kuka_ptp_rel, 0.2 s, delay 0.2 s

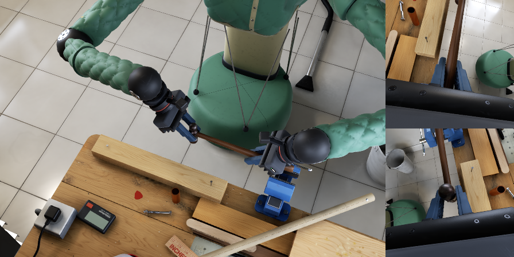R joints 69 27 -52 104 -90 83 -20, 755 62 166, 1 64 -77, 100 0 0, 24. L joints 80 59 -69 105 -63 74 -47, 757 235 152, -1 -65 -76, -100 2 0, 17. Torso joints 498. Camera 1375 327 1300, -48 -21 -85, -39 92 -1

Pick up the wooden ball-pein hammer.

R: GRIP(48.1)
L: GRIP(0.4)
